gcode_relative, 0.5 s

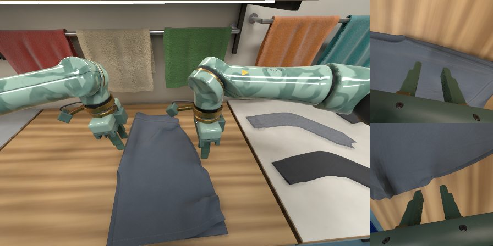R 509 -54 88, -7 -1 -100, 99 9 -7, 30. L 544 197 88, 2 -9 -100, 99 11 1, 35. Base. Head 0 42. Camera 244 0 433, 74 0 -67, 0 -100 0

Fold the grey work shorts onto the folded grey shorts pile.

T1 G91 G1 X17.6 Y5.7 Z-4.2 A0.6 B-3.6 C0.0 S30.3
T2 G91 G1 X-12.6 Y18.9 Z-3.7 A4.0 B0.6 C-1.2 S35.2
